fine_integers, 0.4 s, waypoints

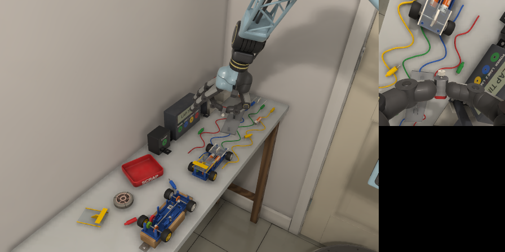R 663 99 143, 21 3 -98, 82 54 19, 11, tips 0 -19 158, 30 104 172, 0 15 160, -30 104 172. Camera 140 865 730, 54 -61 -58, -74 -67 1
66259,9875,14310,14240,25986,1869,1090,0,-1910,15832,3034,10412,17171,0,1510,16041,-3034,10391,17168

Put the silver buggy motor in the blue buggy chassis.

63239,18889,14259,20927,21867,2749,0,0,-1705,15728,3034,10816,16896,0,1210,15841,-3034,10794,16896
